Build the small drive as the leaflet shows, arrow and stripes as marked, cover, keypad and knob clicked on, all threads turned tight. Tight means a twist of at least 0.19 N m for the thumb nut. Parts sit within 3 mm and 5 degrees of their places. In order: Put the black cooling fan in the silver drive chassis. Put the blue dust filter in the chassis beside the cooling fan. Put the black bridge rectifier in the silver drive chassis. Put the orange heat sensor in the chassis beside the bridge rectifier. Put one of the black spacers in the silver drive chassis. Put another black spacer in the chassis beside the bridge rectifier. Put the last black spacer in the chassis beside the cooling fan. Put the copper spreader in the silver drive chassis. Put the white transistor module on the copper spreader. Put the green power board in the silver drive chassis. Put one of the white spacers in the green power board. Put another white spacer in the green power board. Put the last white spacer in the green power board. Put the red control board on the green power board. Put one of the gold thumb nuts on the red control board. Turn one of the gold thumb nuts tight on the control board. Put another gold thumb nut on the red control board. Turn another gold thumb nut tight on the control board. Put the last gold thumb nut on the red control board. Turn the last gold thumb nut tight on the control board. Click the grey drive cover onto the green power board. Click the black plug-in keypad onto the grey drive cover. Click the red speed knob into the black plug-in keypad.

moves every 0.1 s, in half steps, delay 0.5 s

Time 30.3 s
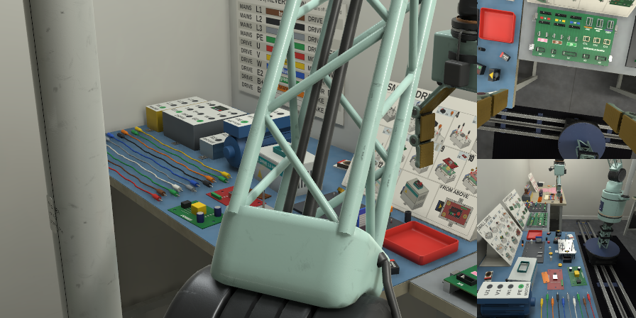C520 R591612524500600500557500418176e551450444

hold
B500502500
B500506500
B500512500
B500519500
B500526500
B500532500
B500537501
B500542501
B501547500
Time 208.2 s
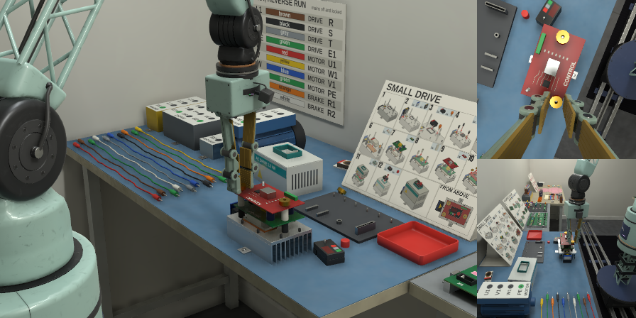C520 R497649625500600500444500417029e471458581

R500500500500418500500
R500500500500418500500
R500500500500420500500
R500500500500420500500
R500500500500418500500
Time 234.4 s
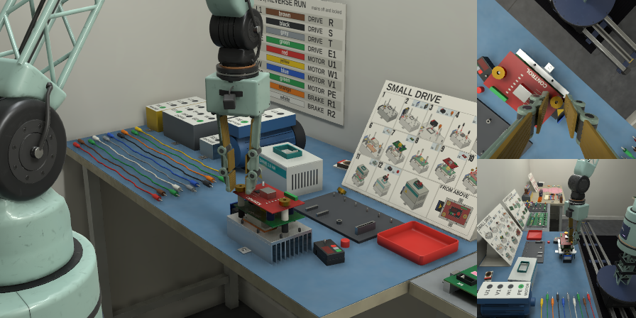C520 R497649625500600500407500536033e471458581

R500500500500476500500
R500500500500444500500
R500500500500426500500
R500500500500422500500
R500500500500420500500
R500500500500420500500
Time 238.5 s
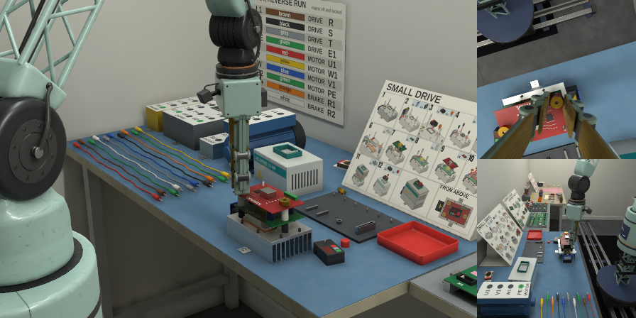C520 R497649625500600500475500597029e471458582

hold
hold
R502500499500504500490
R502500499500528500500
R500500500500558500500
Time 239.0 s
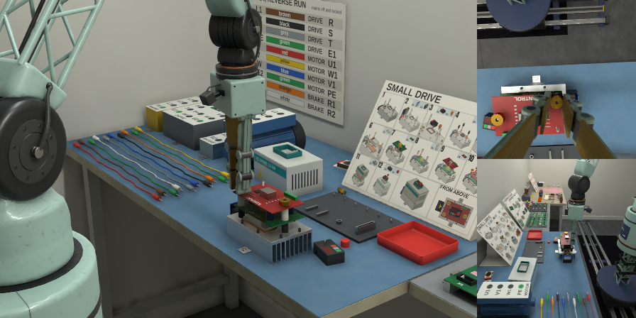C520 R497649625500600500460500592023e471458582

R500500500500576500500
R502500499500580500500
R502500499500580500500
R502500499500580500500
R502500499500578500500
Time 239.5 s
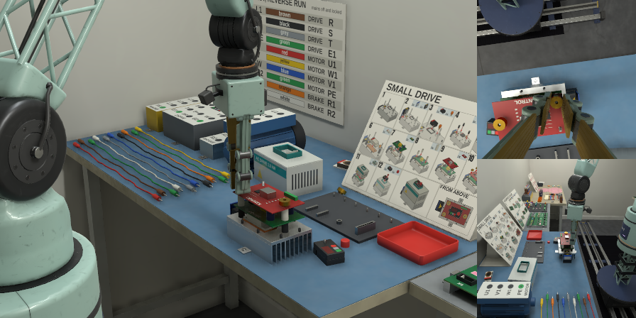C520 R497649625500600500474500596023e471458582

R502500499500578500500
R502500499499578498500
R502500499499580498500
R500500497499580498500
R500500497500578500500
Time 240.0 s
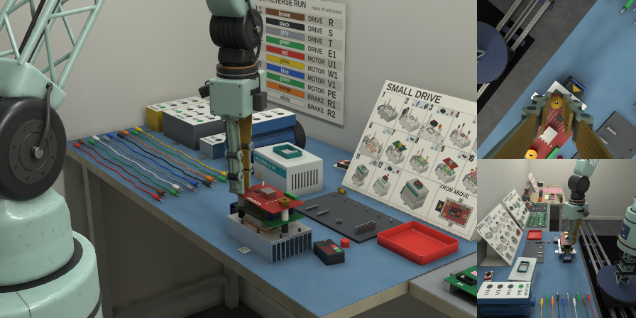C520 R497649625500600500547500588023e471458582

R500500500500578500500
R500500500500578500500
R500500500500578500500
R500500500500580500500
R500500500500580500500
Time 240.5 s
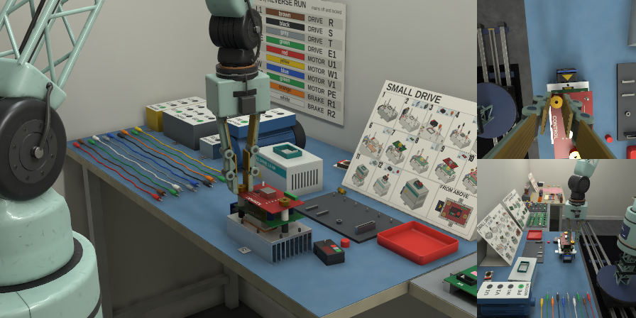C520 R497649625500600500595500531022e471458582

R500500500500582500500
R500500500500582500500
R500500500500582500500
R500500500500582500500
R500500500500582500500
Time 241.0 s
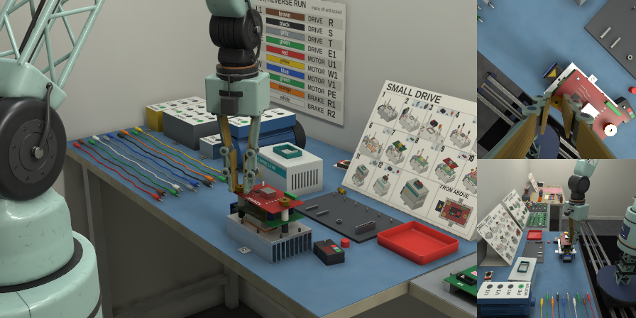C520 R498650625500600500591500458022e471458582

R500500500500582500500
R500500500500580500500
R500500500500580500500
R500500500500580500500
R500500500500578500500
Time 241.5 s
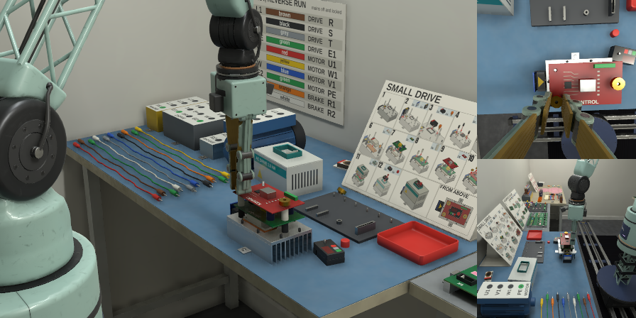C520 R498650625500600500534500406022e471458582

R500500500500578500500
R500500500500580500500
R500500500500580500500
R500500500500578500500
R500500500500578500500
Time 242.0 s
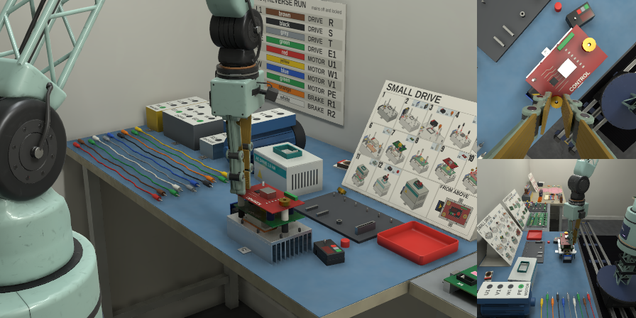C520 R498650625500600500459500409022e471459582

R500500500500578500500
R500500500500578500500
R500500500500578500500
R500500500500578500500
R500500500500556500500
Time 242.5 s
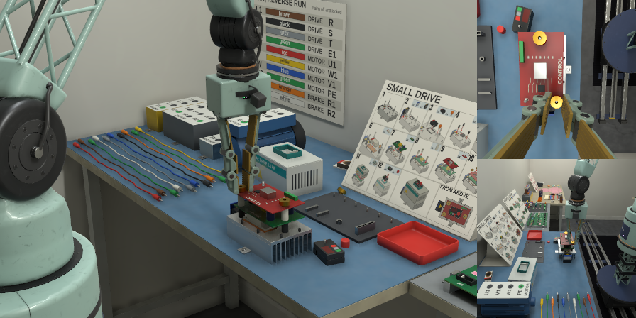C520 R498650625500600500408500462022e472459582

hold
hold
R500500500500500500510
R500500500500500500507
hold
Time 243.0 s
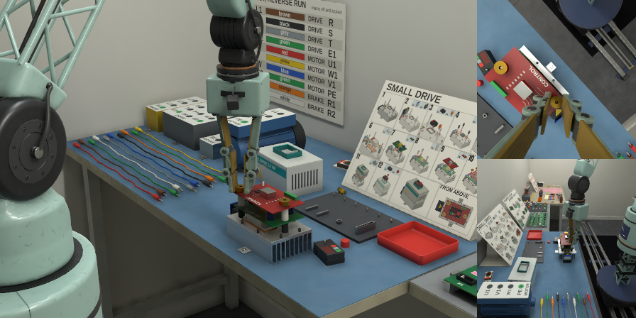C520 R498650625500600500406500533022e472458582

hold
hold
R500500500500476500500
R500500500500444500500
R500498500500426500500
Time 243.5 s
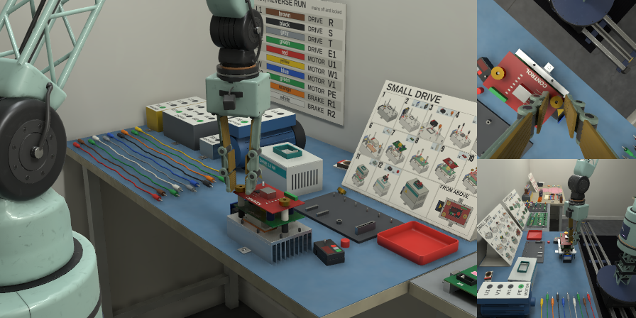C520 R498650625500600500407500538033e472458582

R500498500500420500500
R500500500500420500500
R500500500500422500500
R500500500500422500500
R500500500500422500500
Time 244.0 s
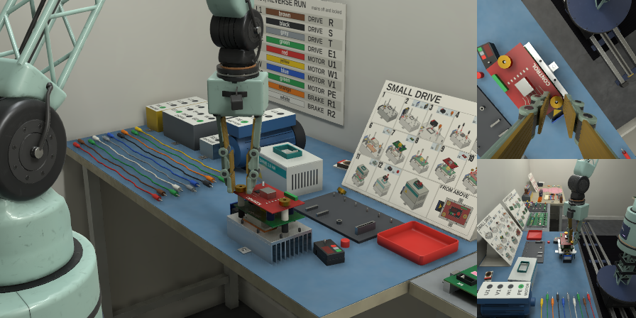C520 R498650625500600500401500511029e472458582

R500500500500422500500
R500500500500422500500
R500500500500420500500
R500500500500420500500
R500500500500420500500
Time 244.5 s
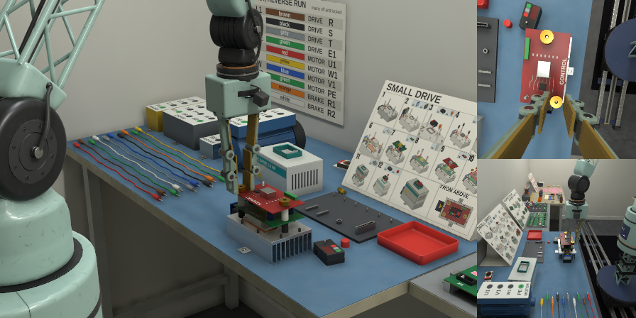C520 R497649625500600500425500434029e471458582

R500500500500418500500
R500500500500418500500
R500500500500418500500
R500500500500418500500
R500500500500418500500
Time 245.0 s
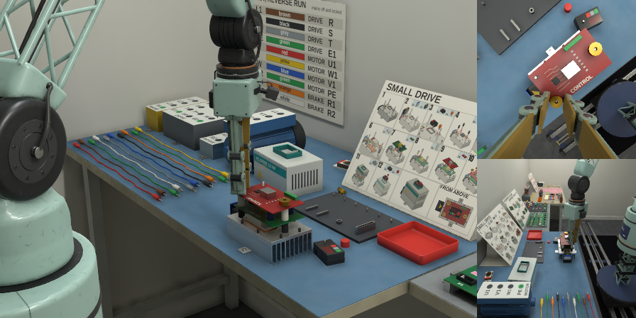C520 R497649625500600500484500401029e471458582

R500500500500420500500
R500500500500420500500
R500500500500418500500
R500500500500418500500
R500500500500418500500
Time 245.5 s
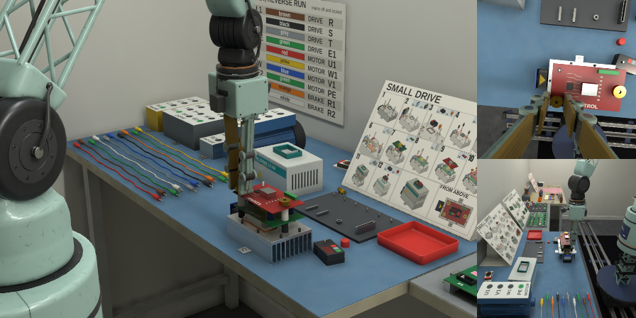C520 R497649625500600500565500424029e471458582

R500500500500420500500
R500500500500422500500
R500500500500422500500
R500500500500422500500
R500500500500420500500
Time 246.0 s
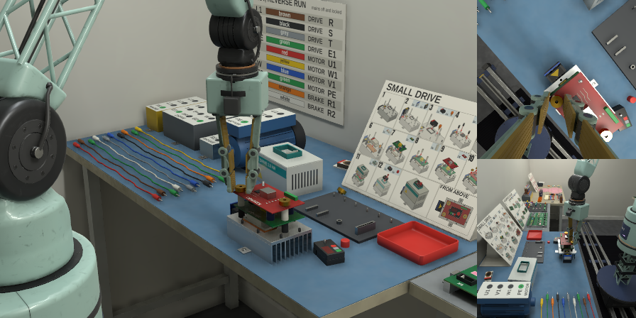C520 R497649625500600500599500485029e471458582

R500500500500420500500
R500500500500422500500
R500500500500428500500
R500500500500456500500
R500500500500486500486
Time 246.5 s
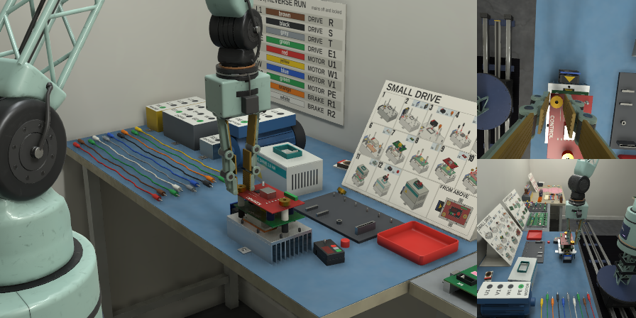C520 R497649625500600500577500563029e471458582

hold
R500500500500500500500
hold
hold
hold
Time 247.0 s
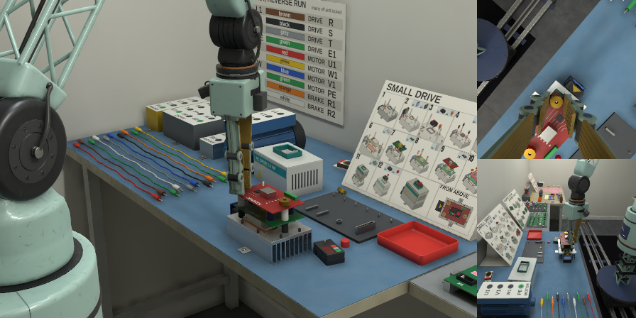C520 R497649625500600500538500593029e471458582

R500500500500506500500
R500500500500534500490
R500500500500566500500
R502500499500578500500
R500500500500580500500
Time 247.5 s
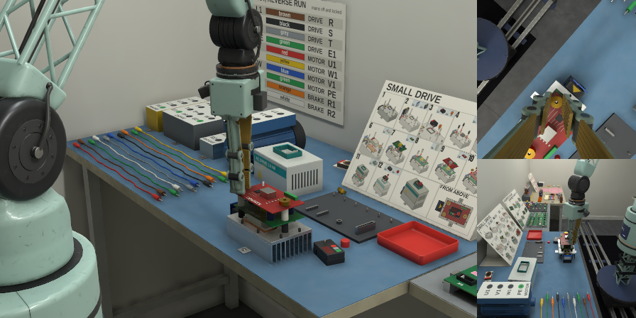C520 R497649625500600500537500593022e471458582

R500500500500580500500
R499500498500580500500
R499500498500580500500
R499500498500580500500
R499500498500580500500
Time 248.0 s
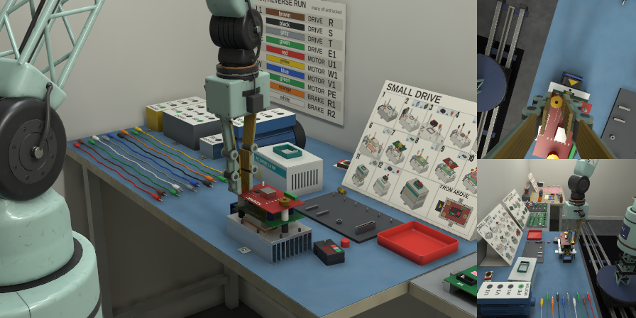C520 R497649625500600500577500564022e471458582

R499500498500580500500
R499500498500580500500
R499500498500582500500
R499500498500582500500
R499500498500580500500
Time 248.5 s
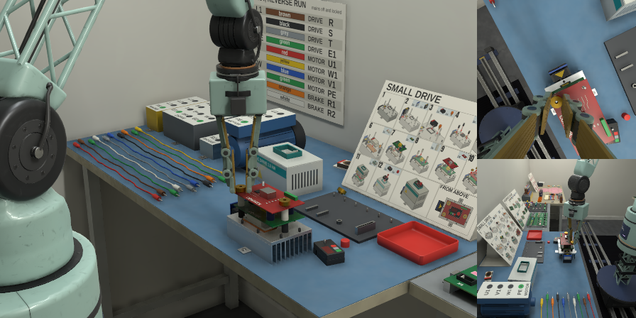C520 R498649625500600500600500493022e471458582

R499500498498580501500
R499500498498580501500
R499500498500580500500
R499500498500582500500
R499500498498582501500
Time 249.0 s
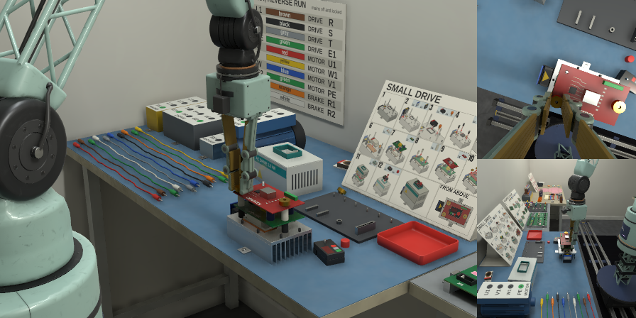C520 R498650625500600500566500425022e471458582

R499502498498582501500
R500502500500584500500
R500502500500570500500
R500502500500538500500
hold
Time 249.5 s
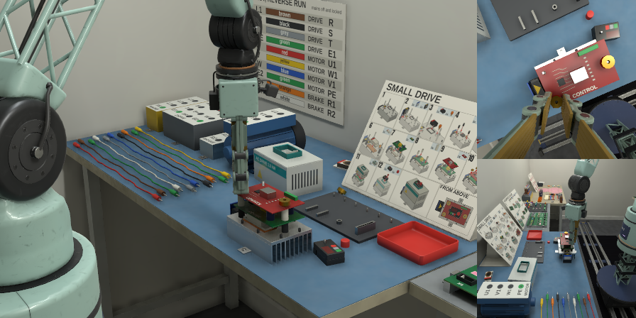C520 R498650625500600500489500401022e471458582

hold
R500500500500536500500
R500500500500570500500
R500500500500582500500
R500500500500576500500
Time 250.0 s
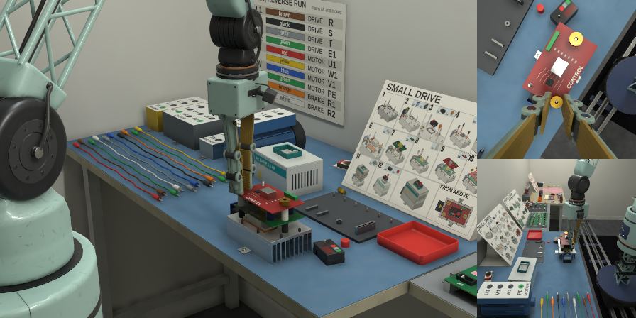C520 R498650625500600500446500416023e471458582

R500500500500546500500
R500500500500516500500
hold
hold
R500500500500504500510
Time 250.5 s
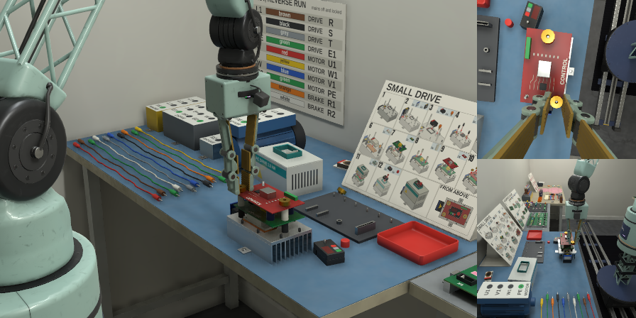C520 R498650625500600500410500456023e471458582

R500500500500504500507
hold
hold
R500496500
R501474502
R507454505501496502500
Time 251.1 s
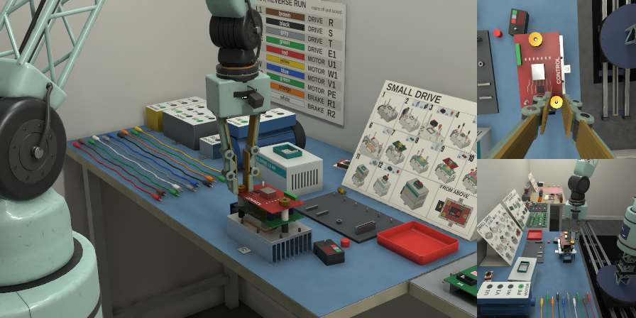C520 R497650625500600500408500461025e471458582

R522462518500484503500
R542486535497470505511
R562496557496456508500
R578494570498444510500
R590494579500436513500
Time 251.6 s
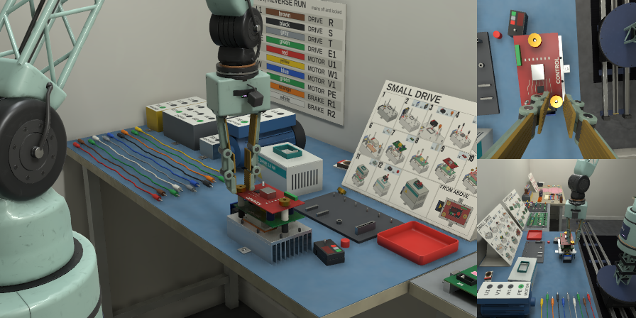C520 R498648625500600500407500462030e471457580

R594496583501432514500
R598498585504432512500
R599502587507432512500
R596506586509432514500
R593512582510436512500
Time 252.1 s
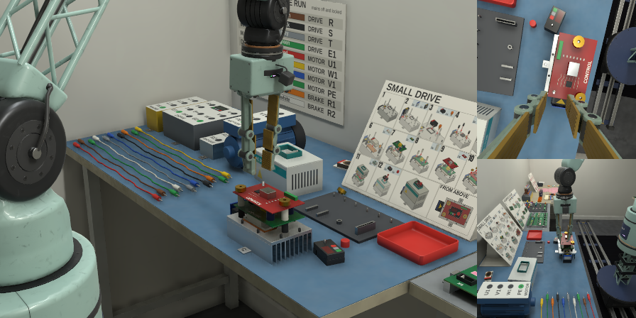C520 R511641637495600497425494435041e477461582

R581530573512444511500
R569550562510452510500
R563564555509458508500
R556566550511462507500
R551566544511466507500
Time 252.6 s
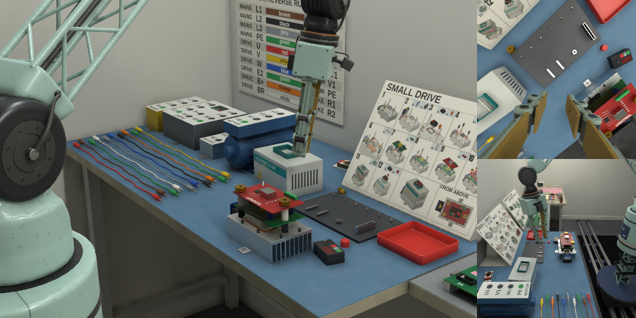C520 R537640660483598491481488403041e495484594

R546568540509470505500
R540566537509474505500
R530558530508480504500
R521542519506488501500
R509522508504494499500
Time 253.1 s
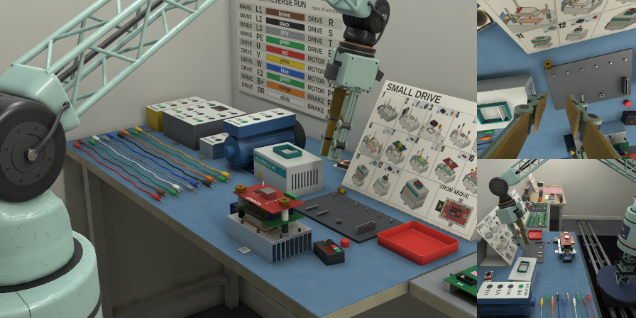C520 R555652677476596488527495404041e510517605

R501506502
hold
hold
hold
hold
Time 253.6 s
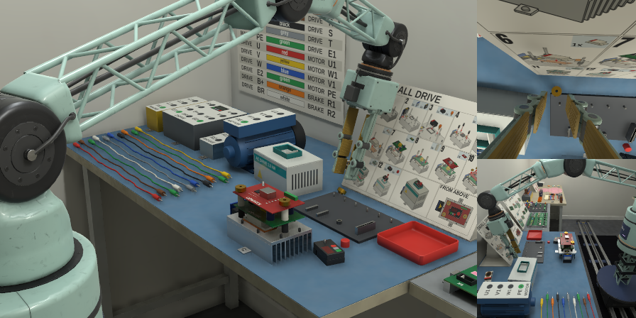C520 R565666685473595486548501412041e517546611

R503500503
hold
hold
hold
R500514500
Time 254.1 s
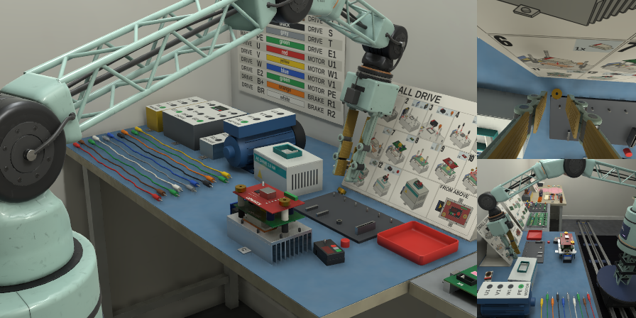C520 R565667685473596487549502413041e517545611

R500526500
R500532500
R499528498
R500526500
R500524500
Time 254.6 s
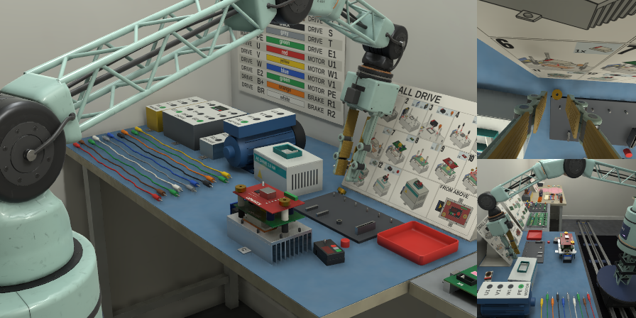C520 R565667686473596488549502413041e517545611

R500516500
R500508500
hold
R500502500500500500475
hold
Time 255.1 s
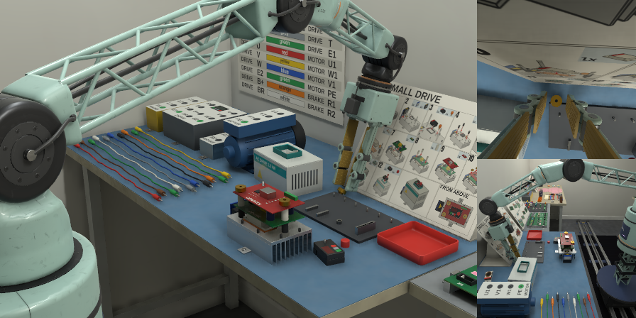C520 R565675686473595487549502413041e518551612

hold
hold
hold
hold
hold
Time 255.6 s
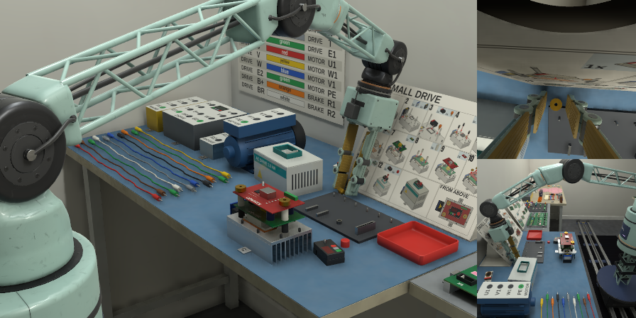C520 R565677686473596487549502413041e518552612

hold
R496460495501494502490
R488418489504484502500
R478394479509470505500
R469400471512456508500
R460404460514444511500
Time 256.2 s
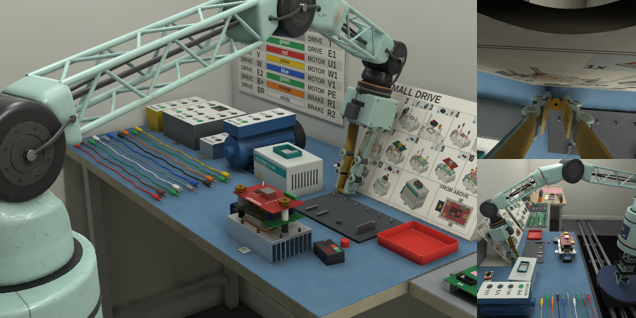C520 R565677686473596487549502413022e518552612

R452404454517434515500
R450422451520428515500
R448446452521428516500
R448470452521428516500
R450488451520428515500
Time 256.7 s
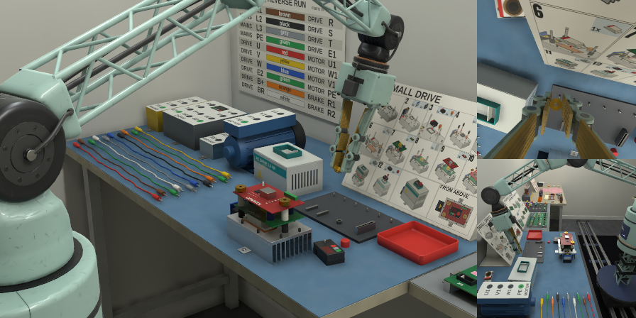C520 R561658682473596489566510426022e514530608

R450498451521428514500
R448498452523428515500
R448498452524428514500
R450502451524428514500
R450502451524428514500
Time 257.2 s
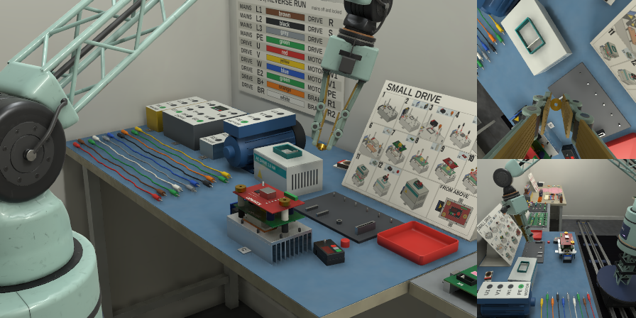C520 R547640669470595490595529486022e507502598

R449502454527430514500
R448502452527432514500
R451504452526434513500
R452504454527432511500
R450504455527432511500
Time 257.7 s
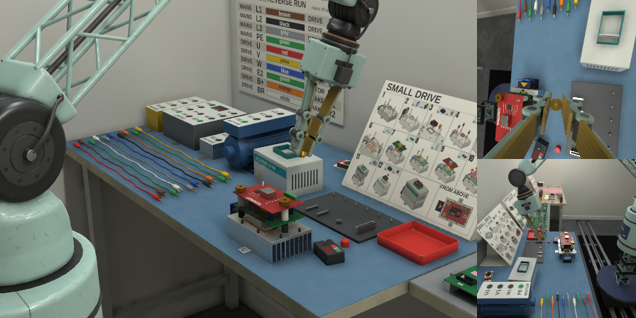C520 R533640655466593490577534555022e502489592

R456504459524440511500
R464506465520450509500
R475512476514466507500
R484520487507478505500
R492518494503490503500
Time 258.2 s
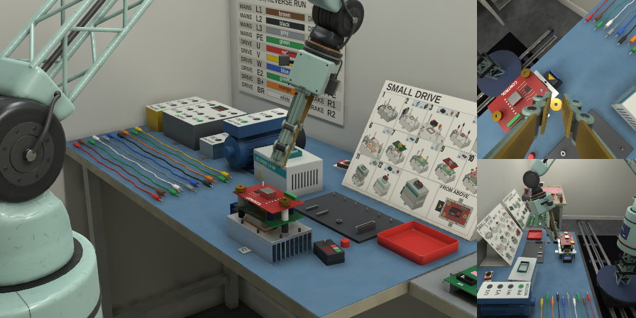C520 R520641643462592492522518596022e498479586

hold
hold
hold
R500502500
R500504500
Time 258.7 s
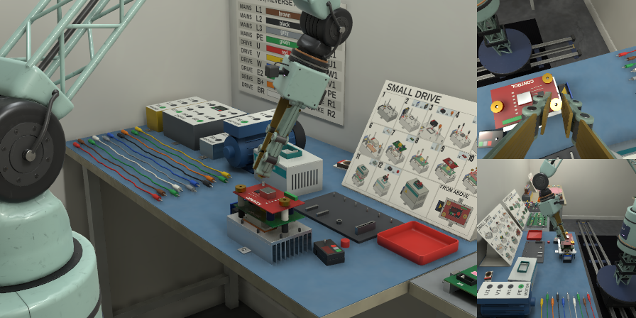C520 R511644634459591491481501598022e497476584

R500508500
R500510500
R500510500
R500510500
R500506500
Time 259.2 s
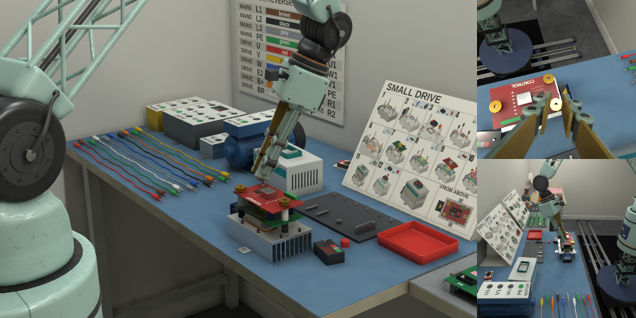C520 R511645634459591491480500598022e497477585

hold
hold
R500502500501498502510
hold
R500502500500500500500
